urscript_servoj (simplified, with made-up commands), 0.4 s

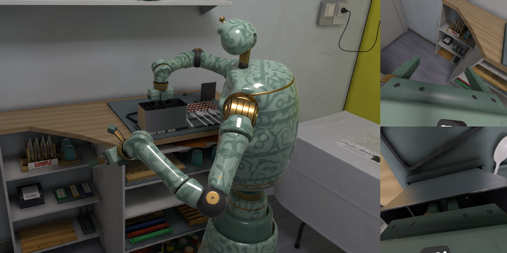R joints 100 46 -91 116 -125 109 -92, 448 -185 83, -1 0 -100, -80 -60 0, 15. L joints 17 52 -2 122 -138 69 160, 535 298 92, 71 -41 -57, -49 -87 1, 110. Torso joints 275. Base. Camera 103 1429 782, 11 -90 -42, -99 -15 7
right: servoj([1.7503, 0.8002, -1.5809, 2.0194, -2.1809, 1.9033, -1.6092])
right: rq_move(219)
left: servoj([0.3034, 0.9099, -0.0263, 2.1219, -2.4005, 1.2022, 2.7840])
left: rq_move(0)
set_torso([0.275])
set_base([0.000, 0.000, 0.0000])

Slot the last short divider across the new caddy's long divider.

right: servoj([1.8996, 0.8015, -1.5430, 2.0076, -2.0956, 2.0251, -1.6783])
set_base([0.000, 0.000, 0.0001])
